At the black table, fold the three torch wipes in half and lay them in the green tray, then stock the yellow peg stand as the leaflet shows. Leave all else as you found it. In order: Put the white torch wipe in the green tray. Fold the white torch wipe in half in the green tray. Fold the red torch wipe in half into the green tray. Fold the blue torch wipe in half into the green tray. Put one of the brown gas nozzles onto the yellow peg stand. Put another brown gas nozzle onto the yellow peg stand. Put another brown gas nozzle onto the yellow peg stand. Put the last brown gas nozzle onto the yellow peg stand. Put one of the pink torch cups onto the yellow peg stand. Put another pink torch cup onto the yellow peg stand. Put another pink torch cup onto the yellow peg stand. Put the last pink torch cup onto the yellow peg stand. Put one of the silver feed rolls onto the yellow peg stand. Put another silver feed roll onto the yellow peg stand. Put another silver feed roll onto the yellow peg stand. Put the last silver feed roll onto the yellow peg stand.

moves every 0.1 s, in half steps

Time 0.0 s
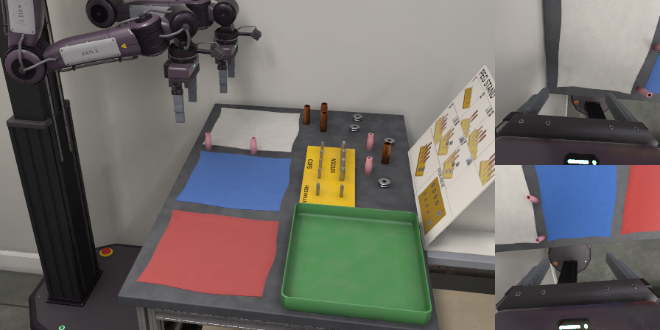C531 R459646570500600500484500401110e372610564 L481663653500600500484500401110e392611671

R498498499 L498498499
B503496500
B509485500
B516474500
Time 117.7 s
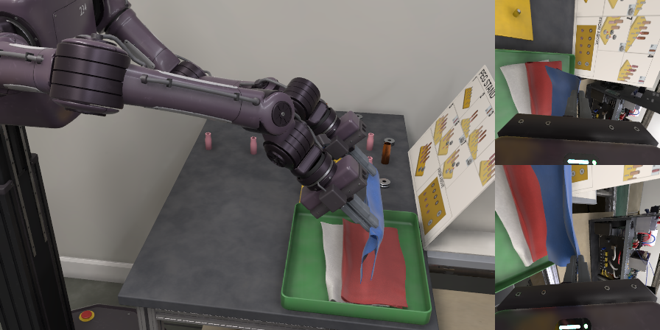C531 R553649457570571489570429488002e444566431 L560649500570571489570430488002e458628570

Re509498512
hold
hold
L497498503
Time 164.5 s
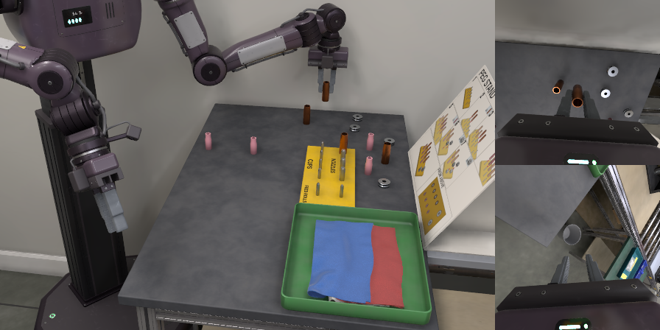C531 R440649455533585458553447434031e349559476 L554665642500600500599500483021e469638628

L503494433
L503492420
L504494410
L505494402
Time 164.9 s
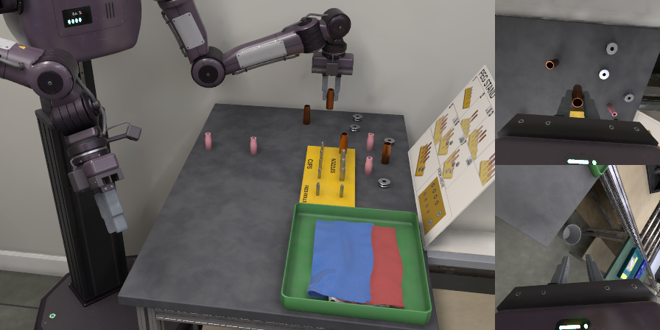C531 R440649455533585458553447434031e349559476 L555664625500600500599500483021e469638625

L505494396497500501500
L505494396
L507496396
L506496400
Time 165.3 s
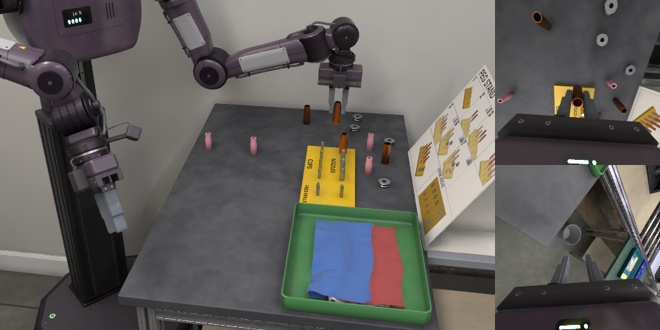C531 R440649455533585458553447434031e349559476 L557664602499600500599501483021e473636619

L505494408
L503496418
L503496433
L501496449
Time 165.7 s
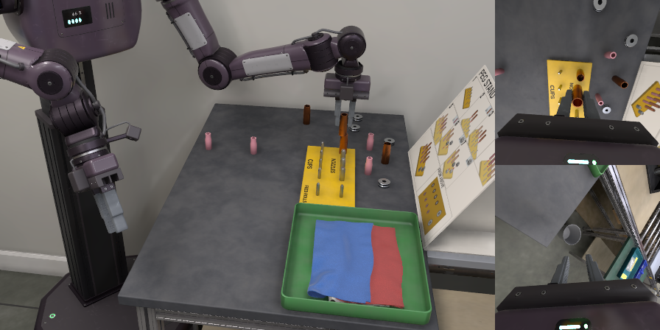C531 R440649455533585458553447434031e349559476 L558663584499600500599501483021e477634613

L501496468
L499500485
L498504495
L497508501
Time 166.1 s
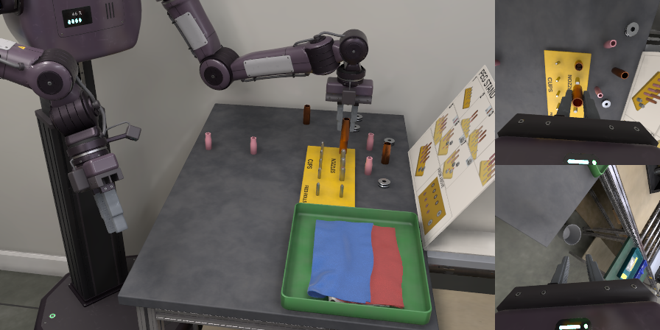C531 R440649455533585458553447434031e349559476 L558664579499600499599501483021e478633611

L497514503
L497516501
L497518501
L497518501
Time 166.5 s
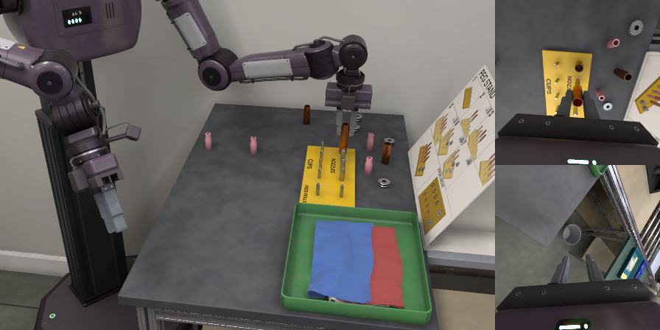C531 R440649455533585458553447434031e349559476 L558668579499600499599501483021e477634611

L497514501
L497508501
L497504501
hold
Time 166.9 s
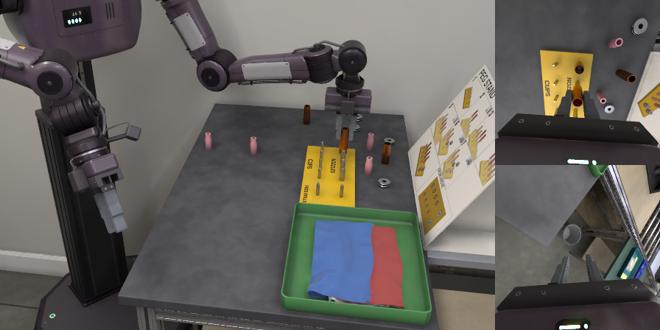C531 R440649455533585458553447434031e349559476 L558670579499600499599501483021e476634611

hold
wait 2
L500498500
L500502500
L499506502
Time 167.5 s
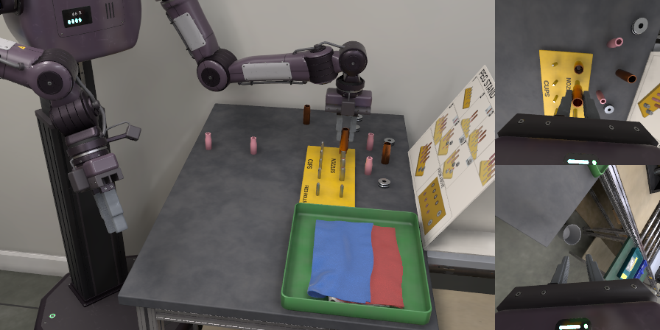C531 R440649455533585458553447434031e349559476 L559671579499600499598500483021e476634611

L497508501
L497508501
L497508501
L497508501
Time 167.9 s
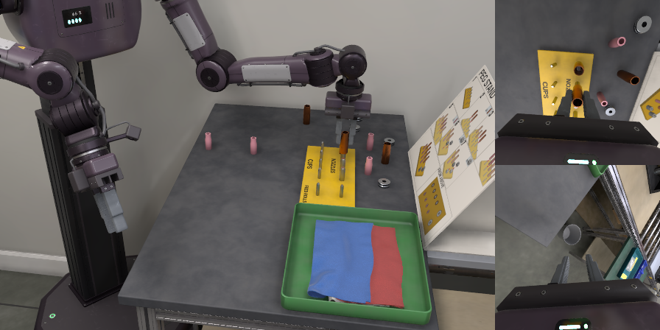C531 R440649455533585458553447434031e349559476 L559673579499600499598501483021e476634610

L499508502
L499508502
L497508501
L497508501
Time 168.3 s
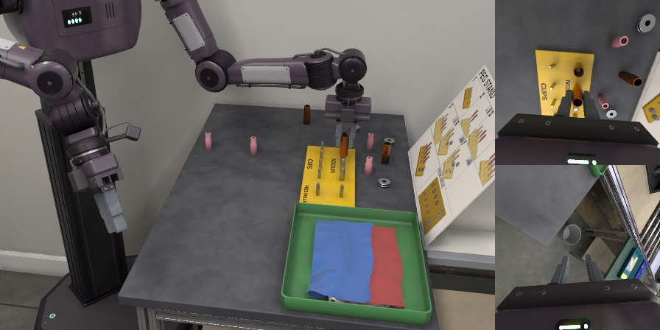C531 R440649455533585458553447434031e349559476 L559676579499600499598501483021e475635610

L497510501
L497508501
L497508501
L497508501
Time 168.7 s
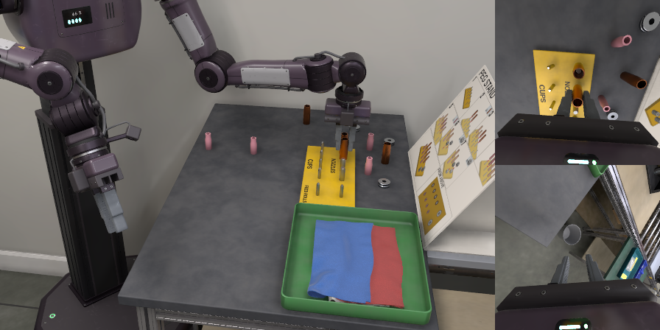C531 R440649455533585458553447434031e349559476 L559678579499600499599500483021e475635610

L497510501
L497510501
L498506499
hold
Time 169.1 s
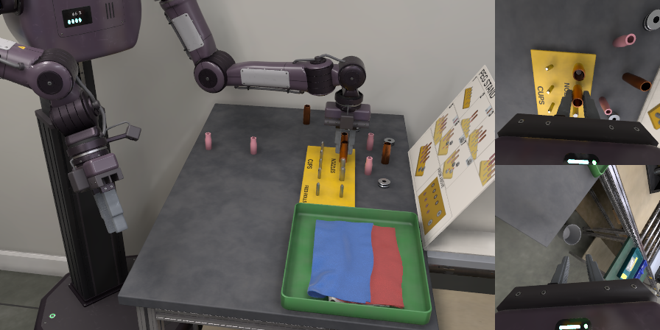C531 R440649455533585458553447434031e349559476 L559680579499600499599500483021e474635610

L497498501
hold
hold
L497498501500500500516
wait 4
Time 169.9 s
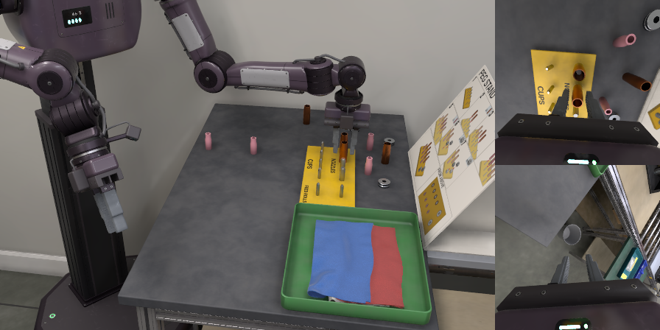C531 R440649455533585458553447434031e349559476 L559680579499600499599501483037e474635610

hold
L497494501
L497488501
L499480502501500498500
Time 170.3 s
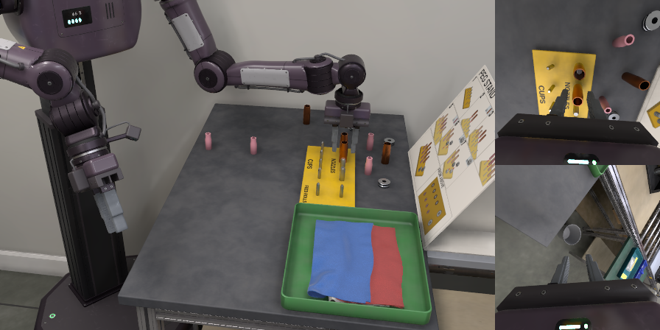C531 R440649455533585458553447434031e349559476 L559679579499600499599500483037e474635610

L499470502
L497464501
L497462501
L497468501
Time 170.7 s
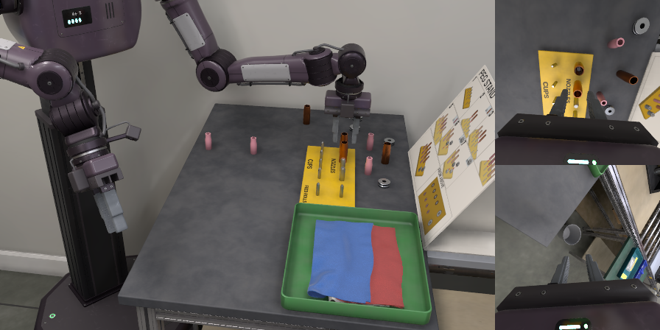C531 R440649455533585458553447434031e349559476 L559671579500600500599500483037e476635611

L500474500
L498484499
hold
hold
hold
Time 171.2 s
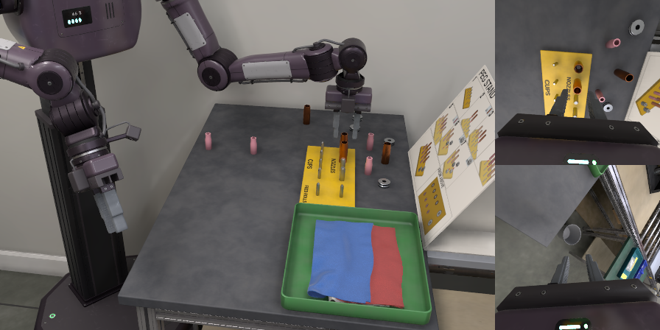C531 R440649455533585458553447434031e349559476 L559669579500600500599500483037e477634611

L491498525
L484498552e479512516
L476498574e469516523
L470498589
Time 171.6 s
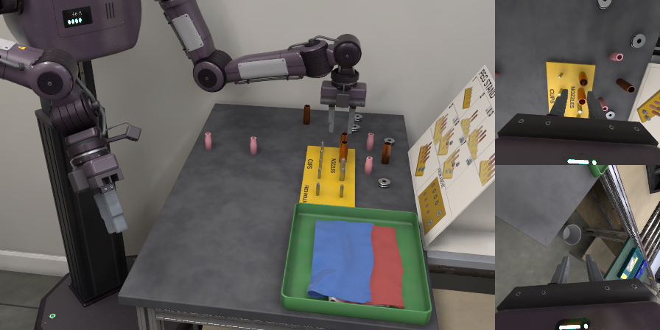C531 R440649455533585458553447434031e349559476 L556669588500600500598500483037e472637615

L469500599
L468500603
L469500599502500501500
L471500594
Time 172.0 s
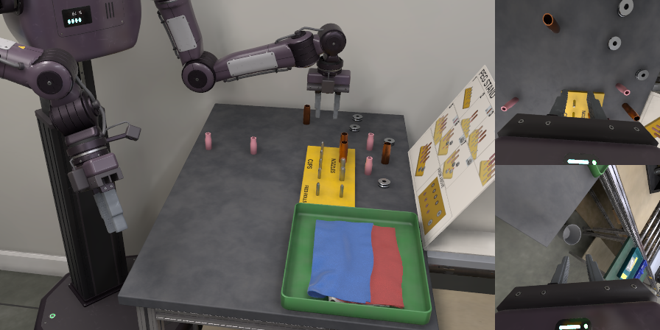C531 R440649455533585458553447434031e349559476 L549669611500600500599500483037e463640622

L474500586
L476498581
L476500574
L479500567
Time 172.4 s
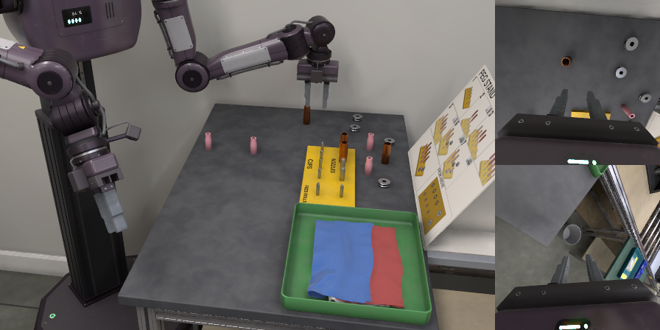C531 R440649455533585458553447434031e349559476 L544669628500600500598500483037e458641625

L482500557
L485500548
L487502538
L490502528
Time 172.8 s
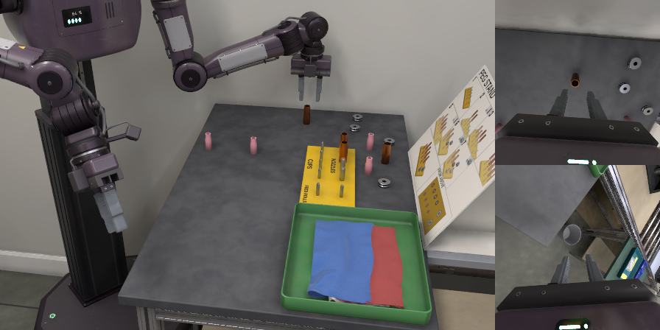C531 R440649455533585458553447434031e349559476 L541670639500600500598500483037e456641626

L491502518
L494504511
L496510505
L497518501
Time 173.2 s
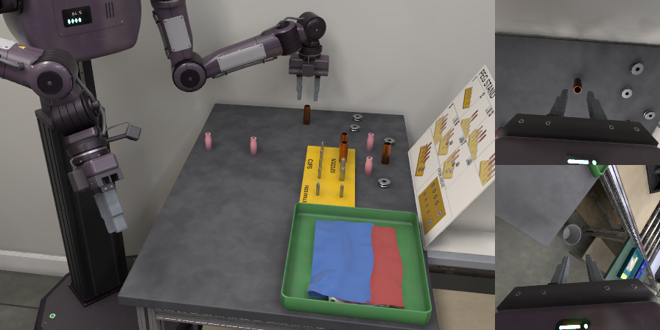C531 R440649455533585458553447434031e349559476 L540671642500600500598500483037e455641626

L500526500
L500532500
L498534499
L497534501
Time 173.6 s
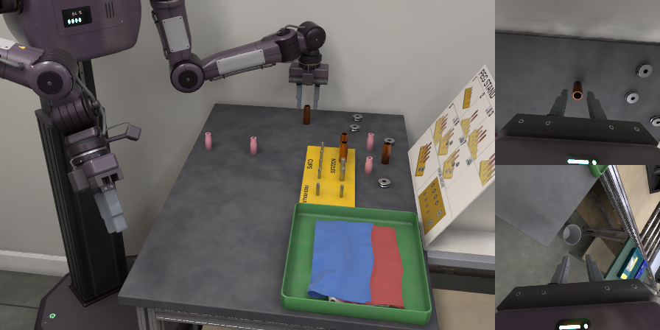C531 R440649455533585458553447434031e349559476 L540678642500600500599500483037e453642625

L497528501
L497520501
L498510499
hold
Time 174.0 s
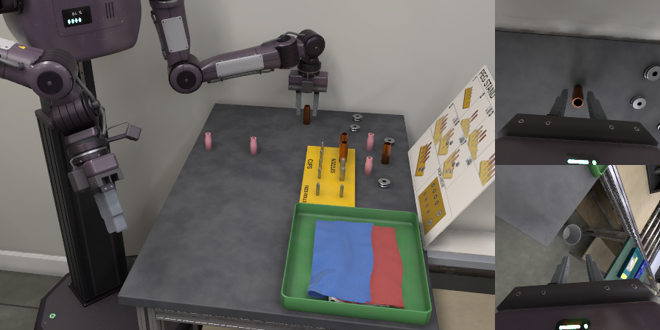C531 R440649455533585458553447434031e349559476 L540683642500600500599500483037e453642624

hold
L497498501500500500496
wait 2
L499498502
hold
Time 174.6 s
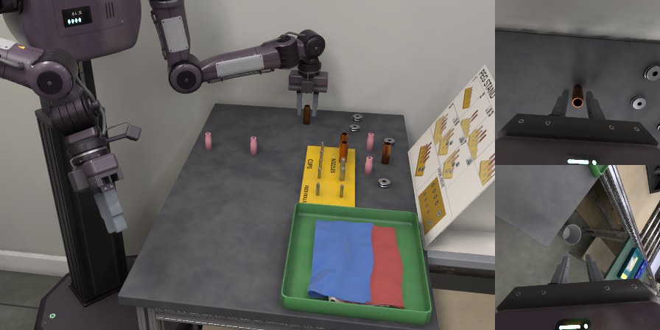C531 R440649455533585458553447434031e349559476 L540683642500600500599500483033e453642625

L497498501501500498496
hold
L497498501500500500496
hold
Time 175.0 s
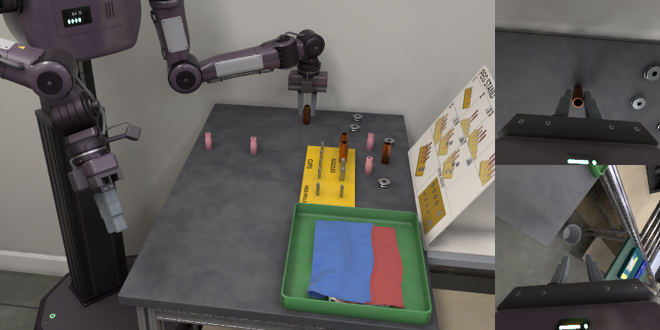C531 R440649455533585458553447434031e349559476 L540683642500600500599500483025e452642625

L500500500500500500496
hold
L497498501500500500496
L497498501
L497498501500500500496
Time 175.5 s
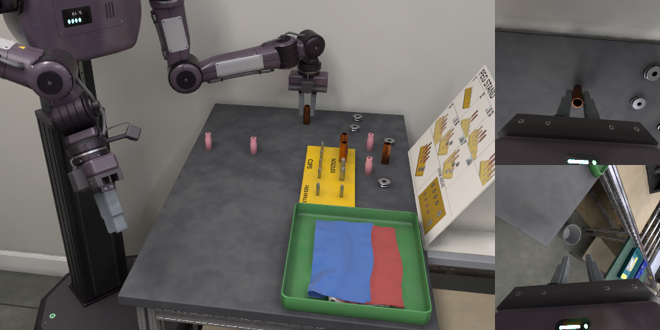C531 R440649455533585458553447434031e349559476 L540683642500600501599500483021e452642625

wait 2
L498490499
L498480499
L499468502
L497462501
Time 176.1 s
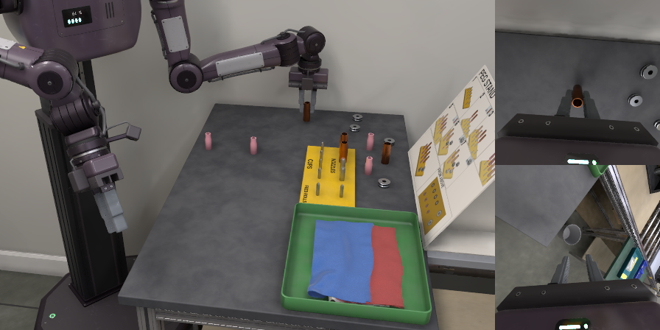C531 R440649455533585458553447434031e349559476 L540679642500600501599500483021e453642625

L497458501
L497458501
L497460501
L497462501498500499500e512498496
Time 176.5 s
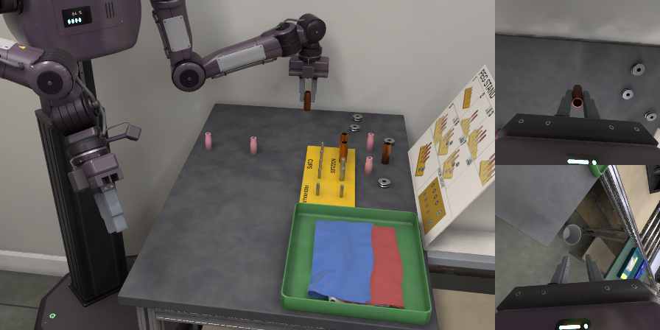C531 R440649455533585458553447434031e349559476 L540671642500600501598500483021e455641627

L497470501
L498476499
L499484497
L499490491
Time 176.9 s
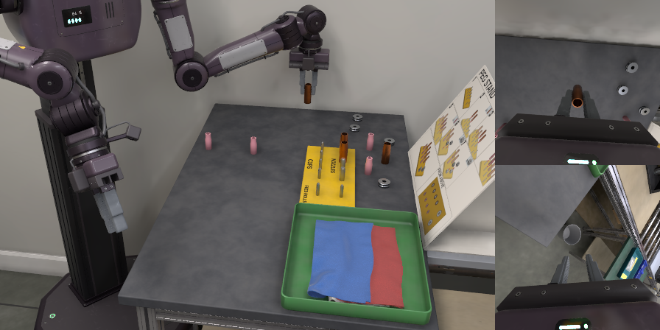C531 R440649455533585458553447434031e349559476 L540666641500600500598500483021e456641626

L503494480
L506494466
L508494452
L513494439
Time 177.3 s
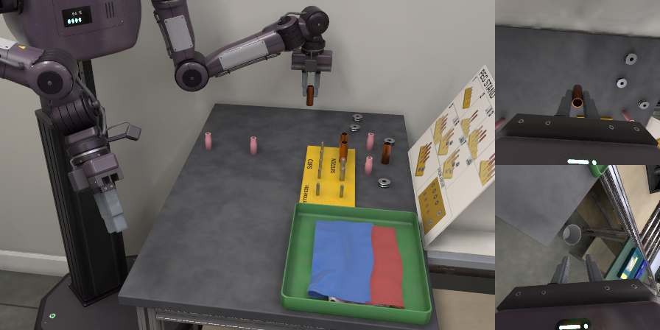C531 R440649455533585458553447434031e349559476 L542665634500600500598500483021e457641626

L515494429
L515494421
L516496412
L518496407
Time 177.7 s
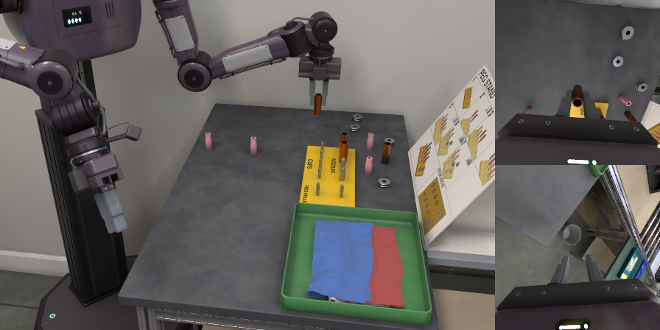C531 R440649455533585458553447434031e349559476 L546664617500600500598500483021e461640624

L519494405
L519494405
L521496406
L520496407
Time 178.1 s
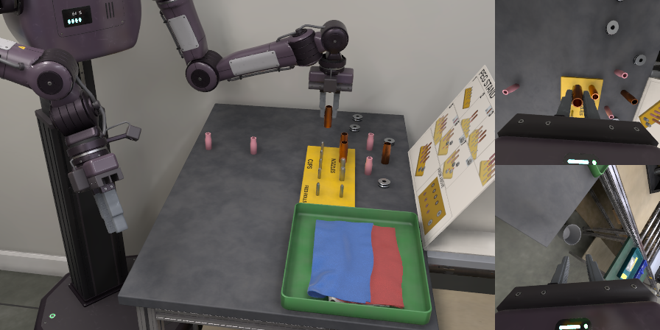C531 R440649455533585458553447434031e349559476 L551664595500600500598500483021e468638619

L516496412
L516496419
L515496429
L512496436
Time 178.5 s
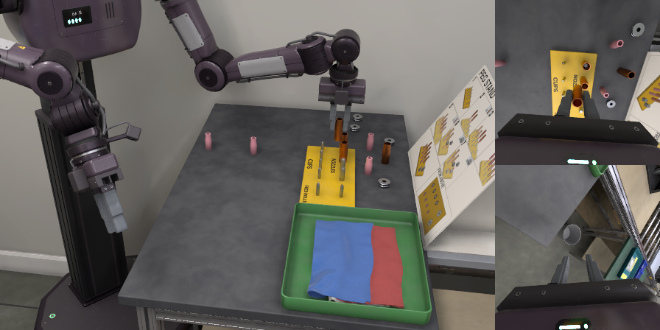C531 R440649455533585458553447434031e349559476 L555663577500600500599500483021e475635612

L509496450
L507496462
L502498477
L500500489
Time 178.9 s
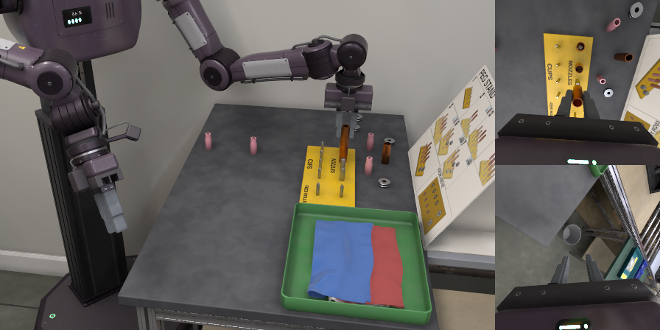C531 R440649455533585458553447434031e349559476 L557663568500600500599500483021e479632607

L499504497
L497508501
L497514501
L497518501
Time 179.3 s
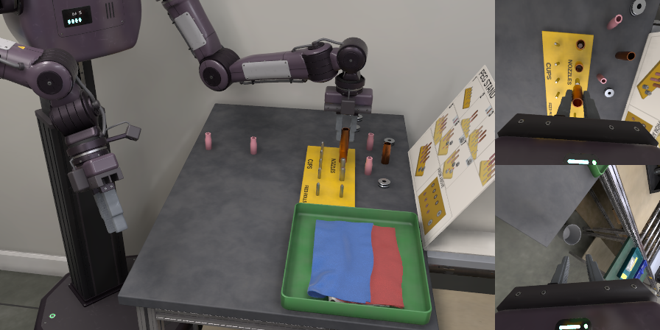C531 R440649455533585458553447434031e349559476 L557665568500600500598500483021e478633607

L497518501
L497516501
L499514502
L499510504
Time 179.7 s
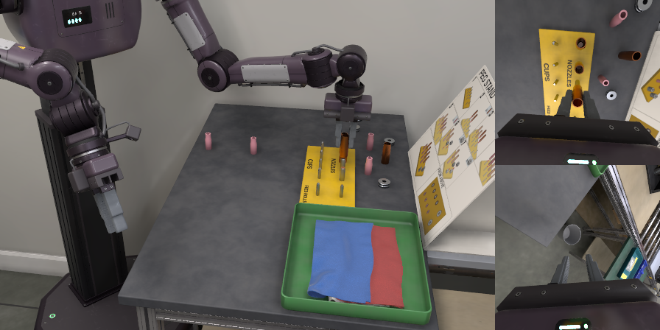C531 R440649455533585458553447434031e349559476 L557669568500600500598500483021e477633607

hold
hold
hold
L498498499
L498500499
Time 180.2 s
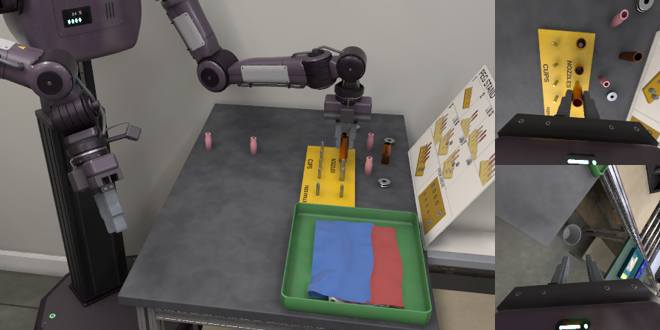C531 R440649455533585458553447434031e349559476 L557670568500600500598500483021e477633607

L498502499
L497506501
L497508501
L497508501
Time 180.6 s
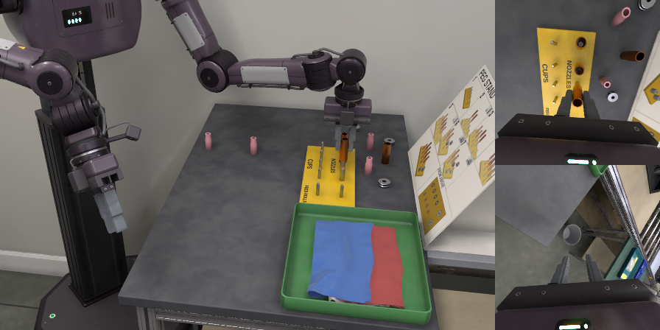C531 R440649455533585458553447434031e349559476 L557672568500600500598500483021e477633607

L497508501
L497508501
L497508501
L497508501
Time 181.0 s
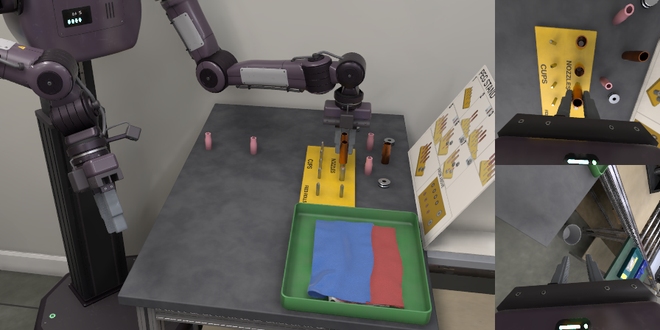C531 R440649455533585458553447434031e349559476 L557674568500600500598500483021e476634607

L497510501
L497510501
L499508502
L499508502
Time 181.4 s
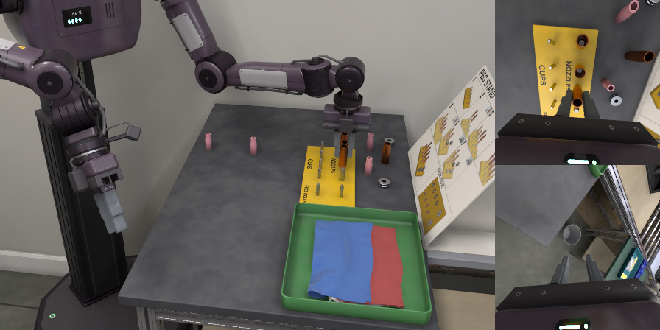C531 R440649455533585458553447434031e349559476 L557677568500600500599500483021e476634606

L498508499
L497508501
L497508501
L497508501
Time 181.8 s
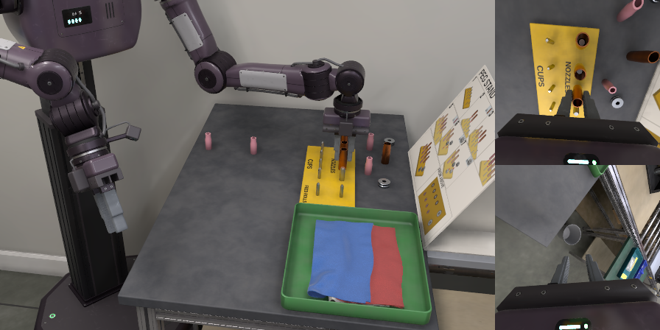C531 R440649455533585458553447434031e349559476 L557679568500600500598500483021e475634606

L497504501
hold
hold
L499500502500500500516
hold
